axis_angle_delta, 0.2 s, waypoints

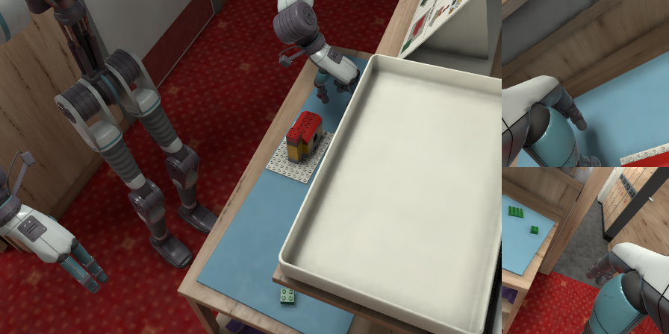R 428 -436 248, 1 1 -100, 100 1 1, 119, tips 21 -14 152, 30 130 154, 6 130 155. L 583 315 142, 1 0 -100, -95 -32 -1, 28, tips 21 -25 153, 22 -91 155, 8 -54 92. Base. Camera 1047 -470 1096, -44 40 -80, 78 62 -12

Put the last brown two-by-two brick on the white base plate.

right position: 0.0 0.0 0.0; rotation: -0.39 0.46 -0.80 0.9; thumb: 0.0 0.0 0.0; index: 0.0 0.0 0.0
left position: 1.3 4.9 -1.2; rotation: 0.01 0.00 1.00 2.5; gripper: 2.8; thumb: 0.0 0.0 0.0; index: 0.0 0.1 0.0; middle: 0.0 0.0 0.0
base: 0.0 0.0 0.0
